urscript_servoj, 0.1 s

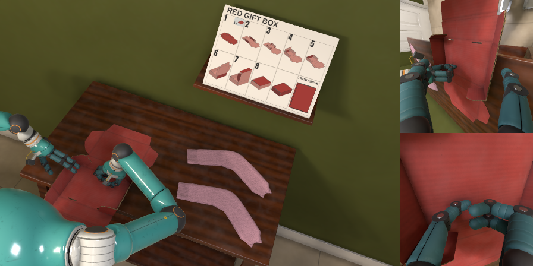R joints 69 42 -47 103 70 -87 -26, 472 -61 17, 0 27 -96, 0 96 27, 0, tips 0 0 145, 12 11 108, -12 12 108. L joints 82 78 -67 127 101 -46 -29, 397 88 116, 0 -62 -78, 1 78 -62, 126, tips 0 75 146, 12 -74 147, -12 -74 146. Torso joints 417. Base. Camera -387 -546 1455, 66 13 -74, 32 -94 13
servoj([1.2127, 0.7356, -0.8173, 1.7925, 1.2134, -1.5254, -0.4517]) # right
rq_move(255) # right
set_thumb([0.000, 0.000, 0.145]) # right
set_index([0.012, 0.011, 0.108]) # right
set_middle([-0.012, 0.012, 0.108]) # right
servoj([1.4309, 1.3592, -1.1610, 2.2192, 1.7595, -0.8047, -0.5145]) # left
rq_move(0) # left
set_thumb([0.000, 0.075, 0.146]) # left
set_index([0.012, -0.074, 0.147]) # left
set_middle([-0.012, -0.074, 0.146]) # left
set_torso([0.417])
set_base([0.000, 0.000, 0.0000])

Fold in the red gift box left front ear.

servoj([1.2105, 0.7315, -0.8258, 1.7827, 1.2059, -1.5238, -0.4538]) # right
rq_move(242) # right
set_thumb([0.000, -0.012, 0.151]) # right
set_index([0.012, 0.012, 0.108]) # right
servoj([1.3918, 1.3830, -1.1896, 2.3219, 1.7127, -0.7759, -0.5266]) # left
set_index([0.012, -0.075, 0.147]) # left
set_middle([-0.012, -0.074, 0.147]) # left
set_torso([0.416])
